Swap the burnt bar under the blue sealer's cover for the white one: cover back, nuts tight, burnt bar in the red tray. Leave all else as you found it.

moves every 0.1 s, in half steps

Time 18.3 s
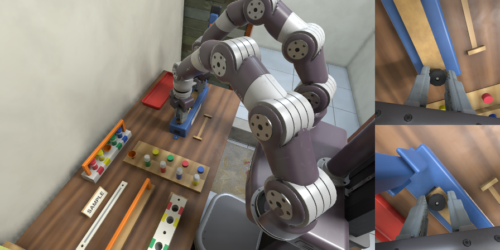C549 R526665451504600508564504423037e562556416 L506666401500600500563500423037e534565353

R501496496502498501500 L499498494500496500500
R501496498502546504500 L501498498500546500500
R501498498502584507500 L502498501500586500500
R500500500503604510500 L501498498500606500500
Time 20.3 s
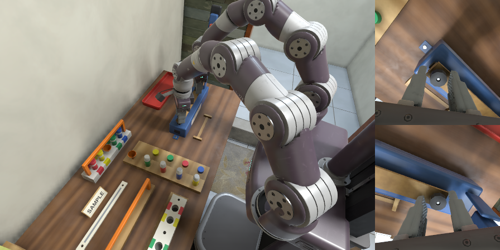C549 R526665451504600508487493599037e562557416 L506665401500600500487500599037e534565353

R501498498502570507500 L501498498500570500500
R501498498502540504500 L501498498500540500500
hold
hold
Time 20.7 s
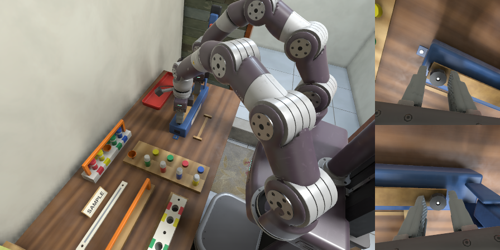C549 R526665451503600508512492599037e562557416 L507666401500600499513501599037e534566353

hold
R501498498500498500463 L500498497502496501463
R501498498498488499500 L500498497502488501500
R501498496498452496500 L501498498500454500500
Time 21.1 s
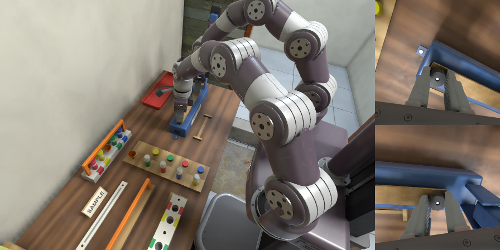C549 R526665451503600507504493600026e562557416 L506666401500600500505500600026e534565353

R501498496499414492500 L501498496498416499500
R501498496499396492500 L501498496500394500500
R501498496497390490500 L501498496500388500500
R501498496497388490500 L501498496498388499500
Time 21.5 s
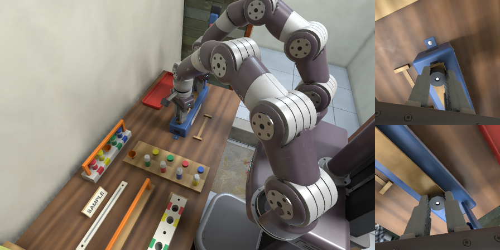C549 R526665451503600508433496575026e562556416 L506666401500600500434500575026e534565353

R501498496495388489500 L501498496498388499500
R501496496495388489500 L501498496500388500500
R501496496495386489500 L501498496501386498500
R502496497495388489500 L500498497501386498500
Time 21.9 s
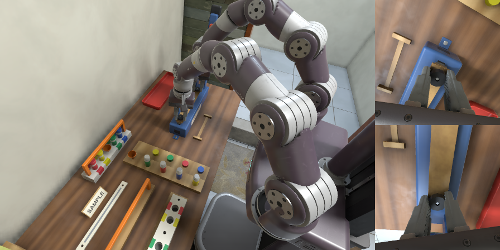C549 R526665451502600508401501511026e562556416 L507665401499600500401499512026e534565353

R502496497497390488500 L500498497500388497500
R502496497497388488500 L500498497500388497500
R501496496498388486500 L500498497501388498500
R501496496499386487500 L500496497500386500500
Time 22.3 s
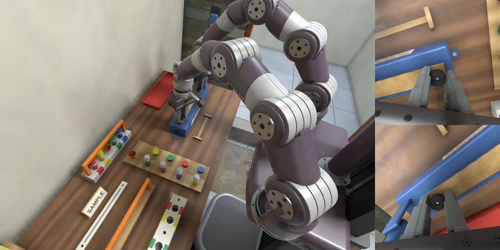C549 R526665451502600507432507427026e562556416 L507665401500600500432500427026e534565353

R501496496499386487500 L498496496500386500500
R502496497499388487500 L498496496500388500500
R502496497501388488500 L498496496500388500500
R502496497501388488500 L498496496500388500500
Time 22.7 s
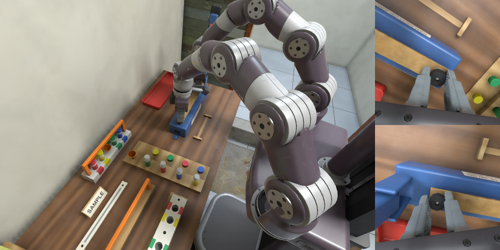C549 R526664451502600507508507401026e562556416 L507665401500600500508500400026e534565353

R502496497500392490500 L498496496500392500500
R501496496500408490500 L499496494500408500500
R501496496500430493512 L499496494500430500511
R501496496500462497500 L499496494500462500500
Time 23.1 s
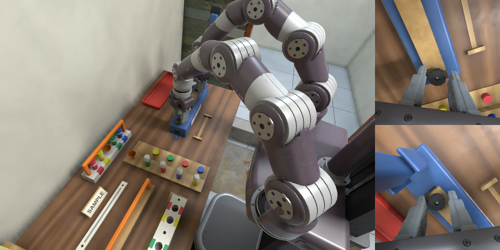C549 R526664451504600508564504423038e562556416 L506665401500600500564500423037e534565353

R500496497502498501500 L500498497500498500500
R502498501502546504500 L501500498500546500500
R503500500502586507500 L501498498500586500500
R501498498503604510500 L501498498502606501500
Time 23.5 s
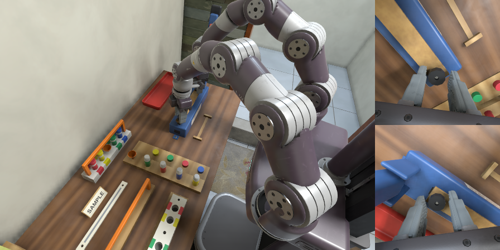C549 R527664451504600508537506407038e562556416 L506665401500600500538500407037e534565353

R500498497503610510500 L500498497502612501500
R501498496503612510500 L500498497500612500500
R502498497503612510500 L501498498500612500500
R501498498503612510500 L501498498500612500500
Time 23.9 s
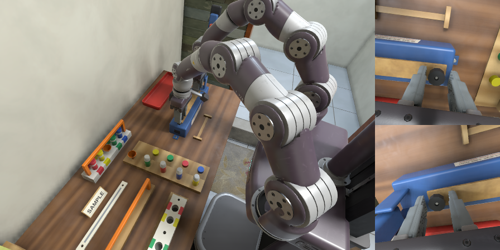C549 R527664451503600508457508410038e562556416 L506665401500600500457500410037e534565353

R501498498504612508500 L502498497500612500500
R500496497504612508500 L501498498500612500500
R500496497503612510500 L500498497502612501500
R501498498503612510500 L500498497502612501500
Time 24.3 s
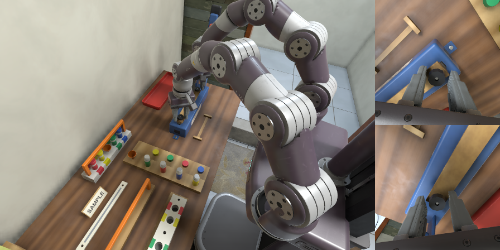C549 R526664451504600508402505481038e562556416 L506665401500600500402500481037e534565353

R501498498505612511500 L502498497500612500500
R501498498505612511500 L501498498500614500500
R501498496503610510500 L501498498502612501500
R501498496503612510500 L500498497502612501500
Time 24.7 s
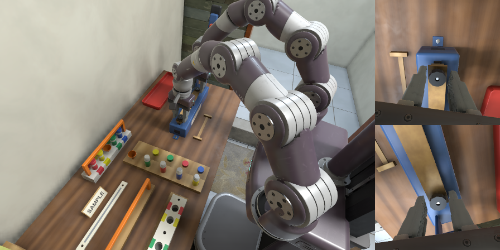C549 R526664451503600508420498559038e563557416 L506665401500600500420500560037e534565353

R501496498503612510500 L501498496500612500500
R501496498503612510500 L500498497500612500500
R501498498504608508500 L501498498502610501500
R500498497504592508500 L501498498502592501500
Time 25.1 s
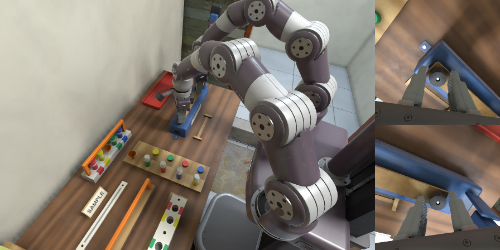C549 R526664451503600508479493597038e563557416 L506665401500600500479500598037e534565353

R500498497502570507463 L502498497500570500463
R502498497500536503500 L502498497500538500500
R501498498500502500500 L501498498500502500500
R502498497500456497500 L501498496500454500500
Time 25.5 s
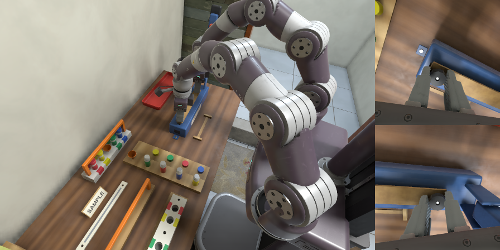C549 R526664451503600508505492600026e563557415 L506665401500600500505500600026e534565353

R502498497498414493500 L501498496500414500500
R502498497497394490500 L501498496500394500500
R502498497498388489500 L501498496500386500500
R502498497497388490500 L501498496498388499500
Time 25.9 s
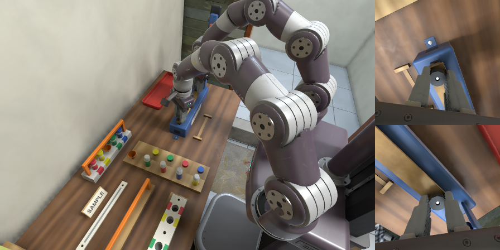C549 R526664451503600508433496575026e563557415 L506665401500600500434500575026e534565353

R501498496497388490500 L501498496498388499500
R501498496497388490500 L501498496500386500500
R502498497497388488500 L501498496498388499500
R502498497497388488500 L501498496498388499500
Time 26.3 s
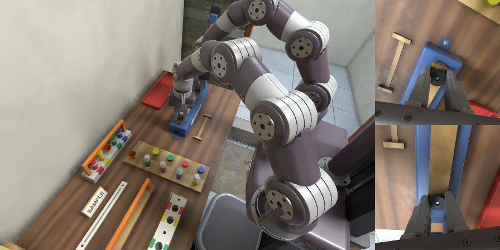C549 R526664451502600509400502501025e563556415 L507665401500600500400500502026e534565353

R502496497497388488500 L500498497500386500500
R502496497497390488500 L500498497500388500500
R502496497498388486500 L500498497501388498500
R502496497499388487500 L500498497501388498500
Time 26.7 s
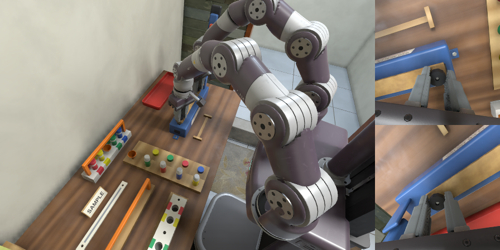C549 R526664451502600508425506435025e563556416 L507665401500600500425500434026e534565353

R501496496499388487500 L498498496501388498500
R501496496499388487500 L498498496501388498500
R501496496499388487500 L498498496500388500500
R501496496501388488500 L498498496500388500500
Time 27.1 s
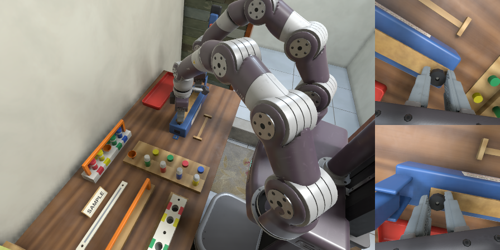C549 R526664451503600507508507401025e563556416 L507665401500600500508500400026e534565353

R501496496500392490500 L498498496500390500500
R501496496500408493500 L499498494500408500500
R501496496499428494500 L499496494500430500500
R501492496500460497500 L499492494500460500500
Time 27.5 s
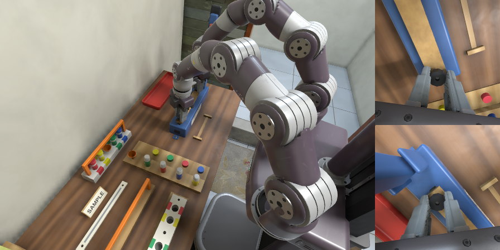C549 R526664451503600508561505421025e562556416 L507665401500600500561500421026e534565353

R501490496501486498500 L499490494
R501490496 L499492494
hold
Le498492503
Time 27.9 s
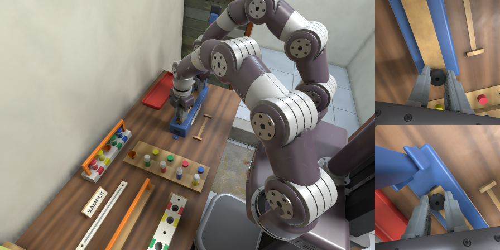C549 R526663451503600509566504425025e563555415 L507664401501600500566500425026e534565352

hold
hold
R501484496 L499484494
R504472495 L501472491
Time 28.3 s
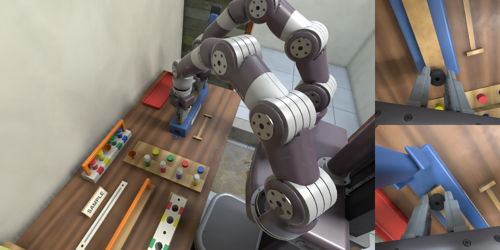C549 R526661451503600509566504425025e563555415 L507662401501600500566500425026e534564352

R523466492 L508468471
R545472489 L516472447
R569486484 L527484426
R581502480498500499500 L531498414
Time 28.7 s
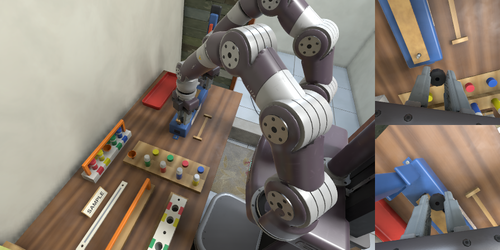C549 R537657448502600509566505425025e569548413 L511658389500600501566500424026e537555346

R573528481 L529522417
R556554484 L524546426
R531574491 L515570452
R514582495 L507586478
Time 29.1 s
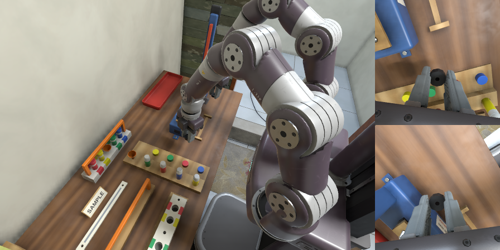C549 R547670446504600508566503425025e571551416 L515670376501600500565499424026e536554342

R504576498 L503584492
R500564497 L502572497
R500544497 L502550497
R501526496502500501515 L502532497502500501514
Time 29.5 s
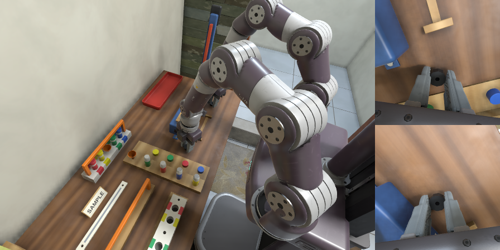C549 R547683446504600508566504425028e566561421 L515684376501600500565499424026e533564348

R502512497 L501516498
hold
hold
hold
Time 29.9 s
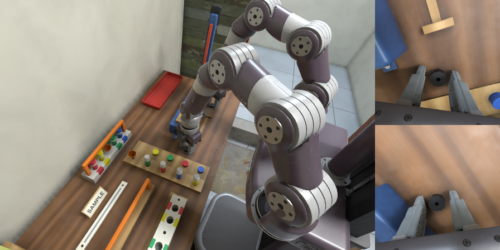C549 R548684446503600508566504425040e566563421 L515685376500600500565500424040e533566349

hold
R501474498 L500472497
R502448497 L500444500
R516426492 L502418504503498500500
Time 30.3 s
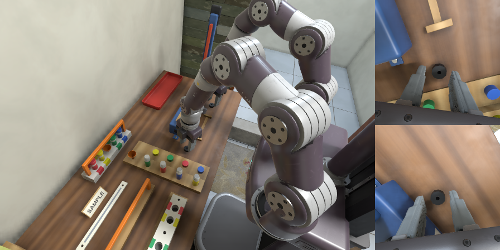C549 R548677446503600508566504425040e568559419 L515678376500600500566500424040e534562347

R531420485 L504406515506496499509
R533430485 L505406544511490495500
R529452487 L510420571517484490500
R518476493 L509448593522480487500
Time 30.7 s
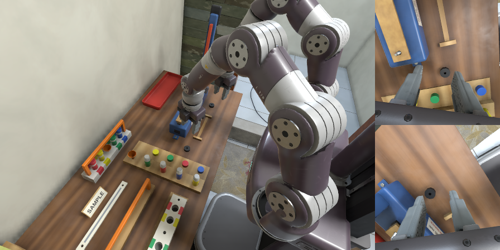C549 R554664443503600508566505425040e576547414 L516660388504599510572504431049e538551342

L511472604526478484500
L513488608527476483500
L513492608529476484500
L513494608529478481500
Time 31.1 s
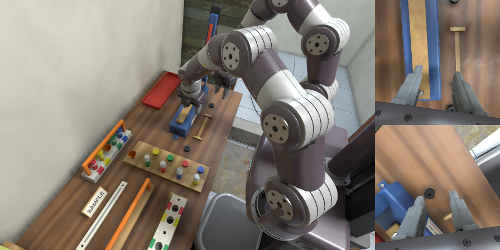C549 R554664443503600508566504425040e576546413 L519658411512595530583507445049e537556347

L513494608529478481500
L512494605527478480500
L510496599525480479500
L507496579521484481500
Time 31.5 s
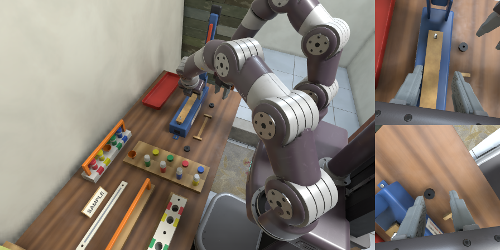C549 R555664443503600508566504425040e576546413 L521657433520586547591502459049e536566354

L506496556517488487500
L505496531
L502496511506498499500
L500498500
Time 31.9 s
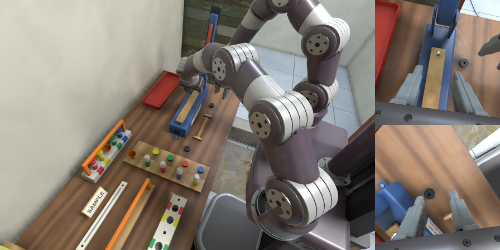C549 R555664443503600508566504425040e576546413 L522657439521582553593500463049e536570356

hold
L500502497500500500496
L501514498
L501528498501498498500
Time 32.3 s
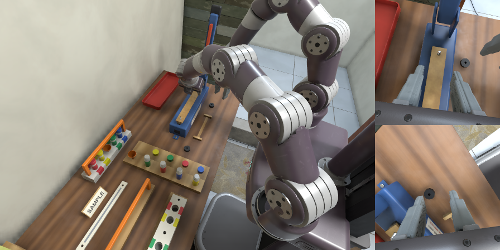C549 R555664443503600508566504425040e576546413 L522659439521582553593500463045e535571357

L500540500
L498546499
L500538497
L500526497
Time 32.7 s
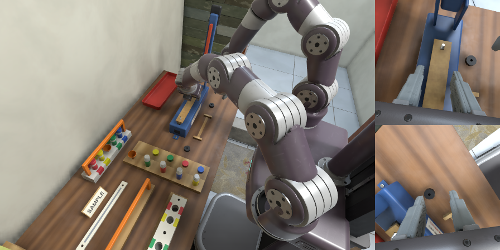C549 R554664443503600508566504425040e576546413 L521668439521582553593500463045e534577358

L501512498
hold
hold
L500496497500500500460
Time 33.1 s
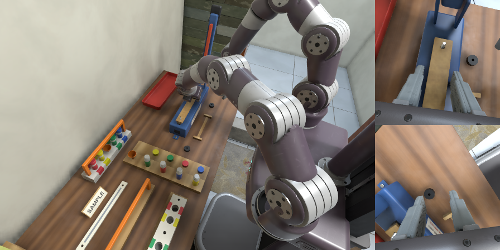C549 R555664443503600508566504425040e576546413 L521669439521582554593500463045e534579359

L500496497500500500460
L502498497500500500461
hold
hold
L500498497
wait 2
L501488498
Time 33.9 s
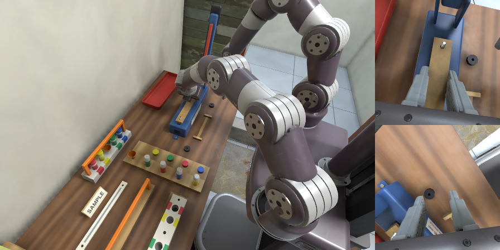C549 R555664443503600508566504425040e576546413 L521669439521582553593500463031e534579359

L501478498
L501470498
L505466494
L525466476
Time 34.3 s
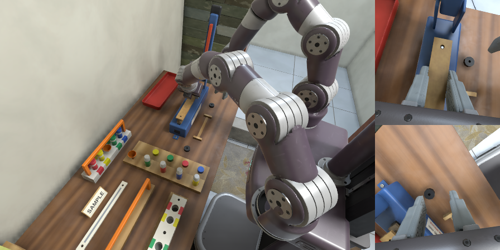C549 R554664443503600508566504425040e576546413 L522663439521582554593500464031e535575358

L550474455
L570486437
L577504428
L568540438
